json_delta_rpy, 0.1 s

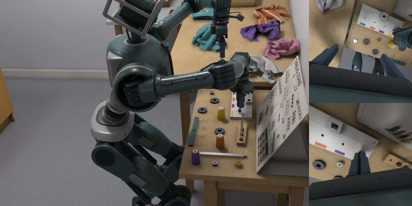R 437 12 55, 0 0 -100, 53 -85 0, 4. L 368 180 239, 1 0 -100, 0 -100 0, 110. Base. Camera 290 -1539 1021, -12 85 -52, 99 8 -9

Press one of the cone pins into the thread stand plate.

{"right": {"position": {"x": 0.1, "y": 0.1, "z": -3.6}, "grip": 0.00}}
